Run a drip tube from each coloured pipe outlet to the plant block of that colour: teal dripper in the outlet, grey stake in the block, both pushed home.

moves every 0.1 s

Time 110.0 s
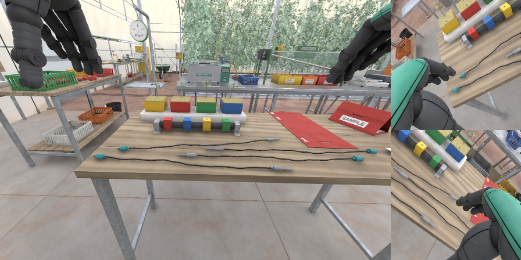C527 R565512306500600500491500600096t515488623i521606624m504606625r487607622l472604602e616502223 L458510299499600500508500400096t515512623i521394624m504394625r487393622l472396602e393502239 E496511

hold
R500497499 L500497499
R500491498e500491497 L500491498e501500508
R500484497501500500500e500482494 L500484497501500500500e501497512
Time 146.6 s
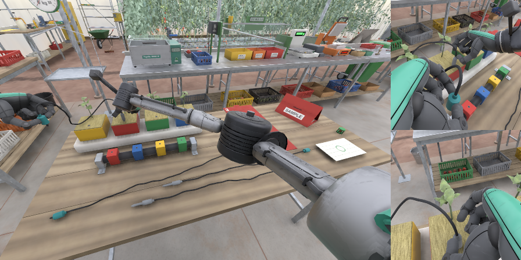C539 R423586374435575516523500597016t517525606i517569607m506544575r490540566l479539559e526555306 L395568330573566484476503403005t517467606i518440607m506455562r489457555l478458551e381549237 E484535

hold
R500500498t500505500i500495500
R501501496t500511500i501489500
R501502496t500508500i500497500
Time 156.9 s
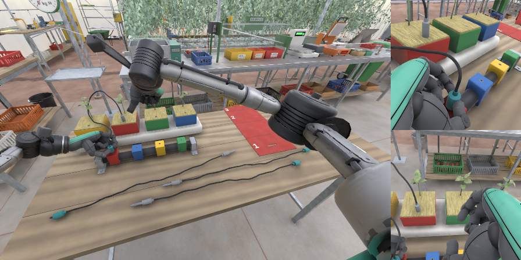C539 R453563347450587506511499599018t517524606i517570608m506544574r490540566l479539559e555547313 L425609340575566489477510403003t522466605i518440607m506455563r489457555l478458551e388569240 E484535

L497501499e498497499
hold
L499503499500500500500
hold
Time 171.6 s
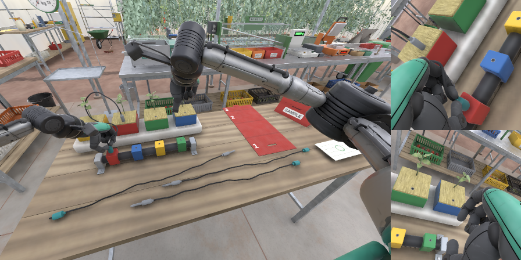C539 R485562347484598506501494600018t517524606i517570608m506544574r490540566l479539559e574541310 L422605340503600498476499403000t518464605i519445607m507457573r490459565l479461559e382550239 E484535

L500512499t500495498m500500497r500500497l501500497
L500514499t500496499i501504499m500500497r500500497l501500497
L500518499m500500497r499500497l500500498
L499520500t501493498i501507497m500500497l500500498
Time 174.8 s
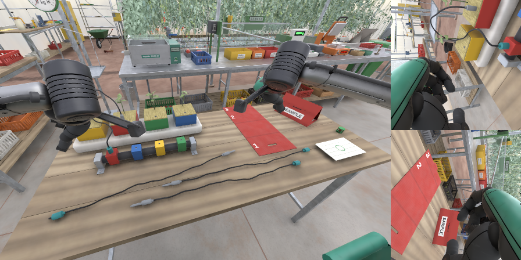C539 R563560349565574520473498596018t517524606i517570608m506544574r490540566l479539559e613536281 L426564308434573483524499403014t517474607i517432608m506457574r491459566l479461560e388526249 E484535

R536501499501498487500 L505485485498493511500e519455506
R522499500501498492500 L502489490499495507500e515466502
R509500500 L500496496499498503500e508486501
hold
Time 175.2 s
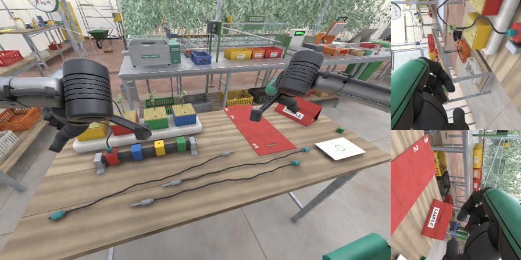C539 R571560349571567522470500595018t517524606i517570608m506544574r490540566l479539559e617537274 L426560305429567478529500404014t517474607i517432608m506457574r491459566l479461560e394513251 E484535

hold
hold
L501500499
B499499500
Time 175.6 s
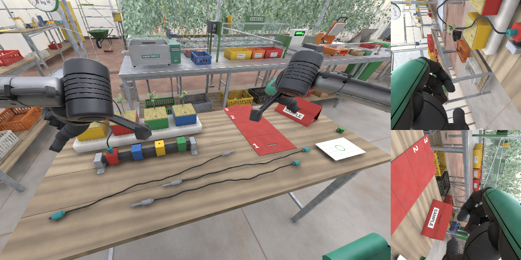C539 R571560349571567522470500596018t517524606i517570608m506544574r490540566l479539559e618537274 L426560305429567478529500404014t517474607i517432608m506457574r491459566l479461560e394513251 E484535

B497494500
B493485500
B489476500
B485468500
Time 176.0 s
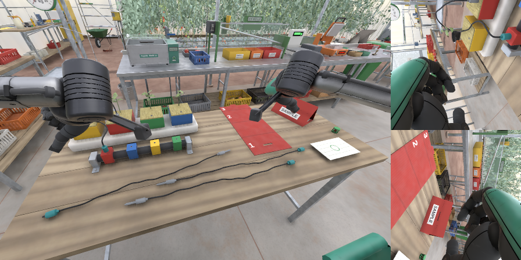C539 R571560349571567522470500596018t517524606i517570608m506544574r490540566l479539559e617537275 L427561305429567478529500404014t517474607i517432608m506457574r491459566l479461560e393513251 E484535

B483462499
B482459499
B482460499
B482462500
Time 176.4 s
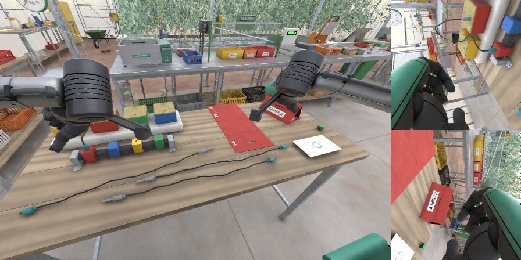C539 R571560349571567522470499596018t517524606i517570608m506544574r490540566l479539559e615537275 L426560305429567478529500404014t517474607i517432608m506457574r491459566l479461560e391513251 E484535

B484467500
B488473500
B492482500
B496491500
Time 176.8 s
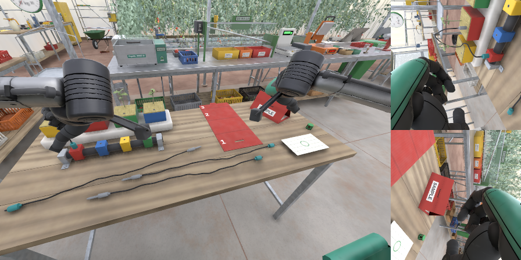C539 R571560349570567522470499596018t517524606i517570608m506544574r490540566l479539559e616537275 L426560305429567478529500404014t517474607i517432608m506457574r491459566l479461560e392513251 E484535

hold
hold
hold
hold
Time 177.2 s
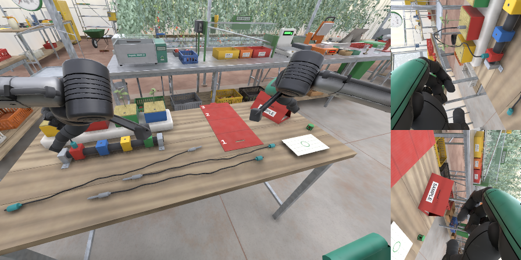C539 R571560349571567522470500595018t517524606i517570608m506544574r490540566l479539559e618537274 L426561305429567478529500404014t517474607i517432608m506457574r491459566l479461560e395513251 E484535

hold
hold
hold
hold
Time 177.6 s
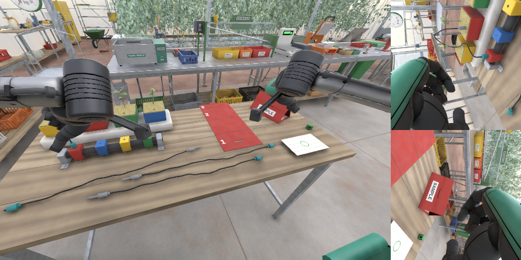C539 R571560349571567522470500596018t517524606i517570608m506544574r490540566l479539559e617537274 L426560305429567478529500404014t517474607i517432608m506457574r491459566l479461560e394513251 E484535

L499500500
hold
R501504500 L501504500
R500516500 L501516500e504493501
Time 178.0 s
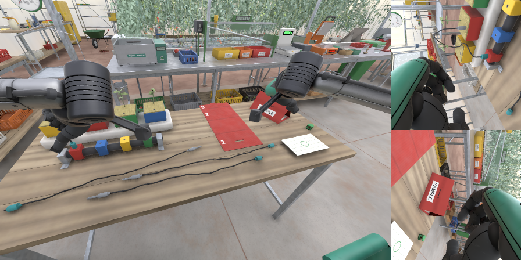C539 R571561349571567522470499596018t517524606i517570608m506544574r490540566l479539559e617537274 L426562305429567478529500404014t517474607i517432608m506457574r491459566l479461560e394513251 E484535

R500530500 L501530500e509490504
R500542499 L500541500e512489507
R501548499 L500548500e511500512
R500550500 L500550501e509513516
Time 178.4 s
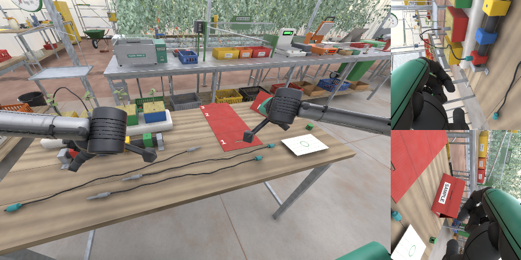C539 R571579349571567522471500596018t517524606i517570608m506544574r490540566l479539559e618539274 L426579305429567478529500404014t517474607i517432608m506457574r491459566l479461560e398511254 E484535

R500552500 L500552500e506522517
R500552500 L500552500e507523517
R500550500500500500500 L500551500
R500549499 L500549500
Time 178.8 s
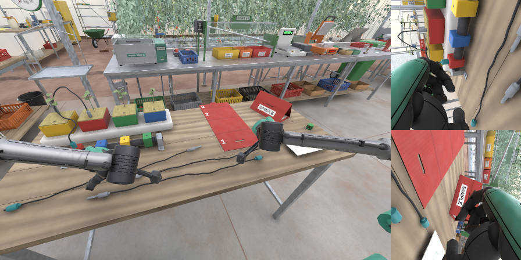C539 R572600349571567522471500596018t517524606i517570608m506544574r490540566l479539559e617543276 L426601305429567478529500404014t517474607i517432608m506457574r491459566l479461560e401520261 E484535

R500545499 L500545500
R500537499 L500536500e503526508
R500525500 L500525499
R500512499 L500512499
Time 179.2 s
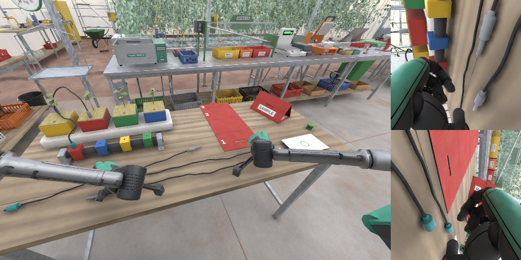C539 R572614349571567522471500596018t517524606i517570608m506544574r490540566l479539559e614547279 L426615305429567478529500404014t517474607i517432608m506457574r491459566l479461560e403530265 E484535

hold
hold
hold
hold
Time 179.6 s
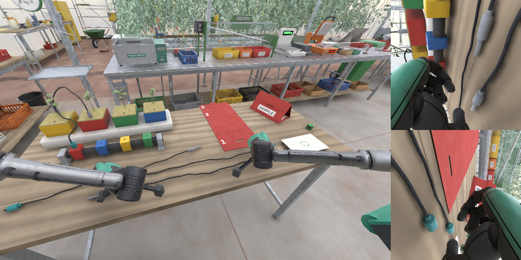C539 R572614349571567522471500596018t517524606i517570608m506544574r490540566l479539559e614547279 L426615305429567478529500404014t517474607i517432608m506457574r491459566l479461560e403531266 E484535

R495508498 L499504500
R491517496 L498508499500501500500
R492522496 L498512498
R496520498 L498513498500501500500
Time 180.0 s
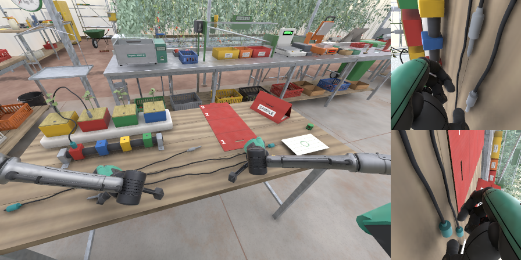C539 R569621347571567521471500596018t517524606i517570608m506544574r490540566l479539559e612550282 L426618304429567479528500404014t517474607i517432608m506457574r491459566l479461560e403533266 E484535

R500512496 L498513499
R502504494 L499512499
R502502495500501500500 L500509499
R501503498 L500507499
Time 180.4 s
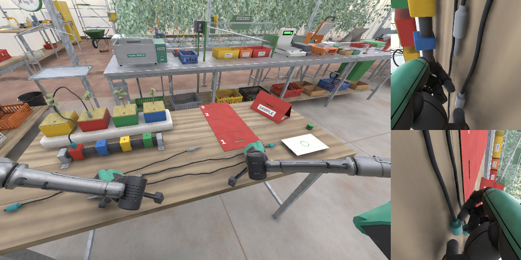C539 R570624346571567521472500596018t517524606i517570608m506544574r490540566l479539559e612551282 L425623304429567479528500404014t517474607i517432608m506457574r491459566l479461560e404536266 E484535

R500504500 L500507500
R499504500 L500507500
R499503500 L500504500
R500501500
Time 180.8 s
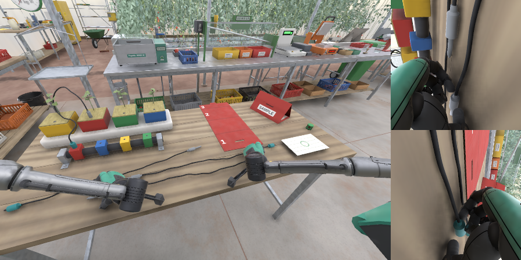C539 R569625346571567521472500596018t516524606i517570608m506544574r490540566l479539559e611552282 L425625304429567480528500404014t516474606i517432608m506457574r491459566l479461560e404537267 E484535

Lt501500500
hold
Rt501503500i500497500 Lt501498500i500503500
R502500500t501505500i500495500 L498500499t501495500i500505500
R503499501 L497500499
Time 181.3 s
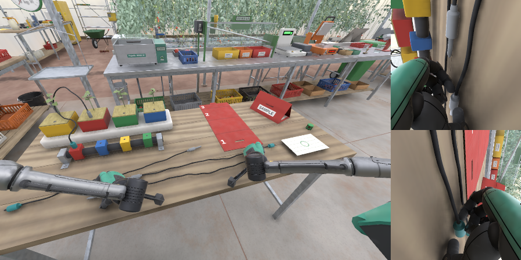C539 R570625346571567521472500596014t517526606i517568608m506544574r490540566l479539559e611552282 L425625304429567480528500404011t517472606i517434608m506457574r491459566l479461560e404537267 E484535

Ri501495500 L497500499i501505500
Ri501495500 Li501505500
Rt501501500i501495500 Lt500499500
Rt500502500i500495500 Lt500498500i500505500
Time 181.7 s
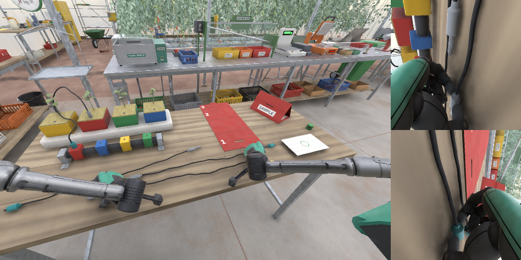C539 R570625346571567521472500596008t517529606i518562608m506544574r490540566l479539559e612551282 L424625304429567480528500404005t517468606i518439608m506457574r491459566l479461560e403537266 E484535

Rt500503500i500495500 Lt500497500i500505500
Rt500502499i500498499 L500500500t500496500i500505500
R501498500t501509496i502492495m500500498r500500498l500500498 L500498500t501495497i501505497m500500499r499500499l500500499
R501495500t502515492i503486491m500500497r500500497 L500495500t502488493i503511493m500500497r499500497l500500497e500494500
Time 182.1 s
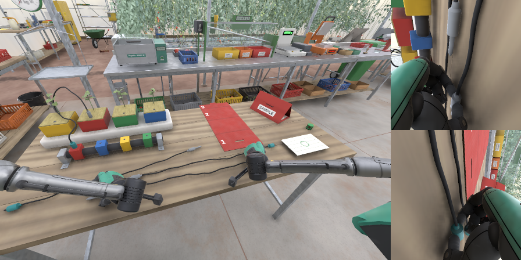C539 R570625346571567521472500596006t517531606i518560608m507544574r490540566l479539559e612551282 L424625304429567479528500404002t517467607i518442608m506457574r490460566l479461560e403537266 E484535

R500488500t501510495i502490494m500500497r500500497l501500497 L500488500t502486492i503514491m500500497r500500497e499490499
R499482500t501506497i501493496m500500497r500500497 L500483500t501490495i501510494m500500497r500500497l501500497e497488497
R499480500m500500497r500500497l501501497 L500480500t501494497i499507496m500500497r500500497e496487496
R500481499m500500497r500500497 L500481500m500500497l501499498
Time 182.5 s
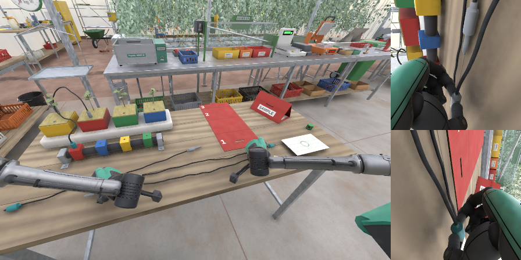C539 R570618346571567521472500596005t518533606i519560608m507544569r490540562l479539556e613549280 L424618304429567480527500404002t518466606i519442608m506457570r490460562l479461556e403532265 E484535

R501488499m500500497r500500497l500500498 L500488499m500500497r500500497l500500498
Rm500500497r500501497l500500498 Lm500500497l500500498
Lm500500497r500499497l500500498
R500500500i501492496m500500497r500501498l500501498
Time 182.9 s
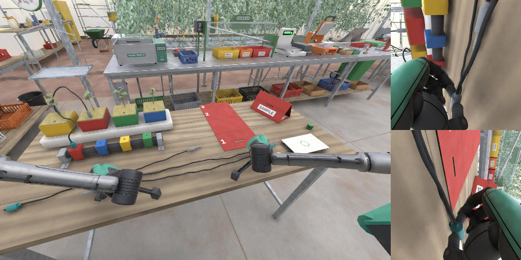C539 R570615346571567521472500596005t518533606i519560608m507544566r490541558l479540553e614548279 L424615304429567479528500404002t518466606i518442608m506457566r490460559l479460553e402530264 E484535

Lm500499498r500499498l500499498
hold
Rm500501499r499501499l500501499
Lm500499499r499499499l500499499
hold
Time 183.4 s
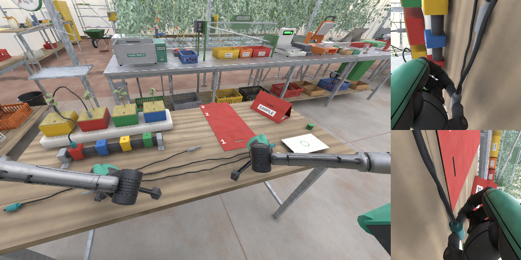C539 R570615346571567521472500596005t518533606i518560608m507545563r490542556l478542551e614548279 L424615304429567479528500404003t518466606i518442608m506455563r490458556l478459551e402530264 E484535

Rt499505497r500502499
hold
hold
hold
